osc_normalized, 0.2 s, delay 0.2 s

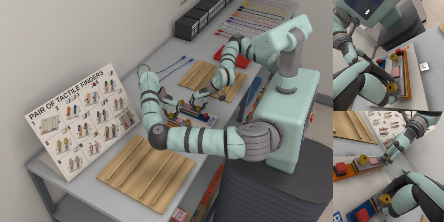R 388 -47 919, -1 -1 -100, 94 33 -1, 22, tips 13 22 105, 18 56 104, 3 57 105. L 473 56 918, 0 0 -100, 82 57 0, 21, tips 13 -23 104, 18 -56 106, 3 -57 105. Base. Camera 11 926 1847, 36 -64 -68, -87 -50 1

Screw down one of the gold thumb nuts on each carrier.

[-0.007, -0.005, 0.001, 0.000, -0.004, 0.661, 0.35, 0.000, 0.000, 0.000, 0.000, 0.011, 0.006, 0.000, 0.000, 0.000, -0.001, -0.004, 0.003, 0.002, -0.007, 0.657, 0.35, 0.000, 0.000, 0.000, 0.000, -0.012, 0.000, 0.000, 0.000, 0.000, 0.000, 0.000, 0.000]
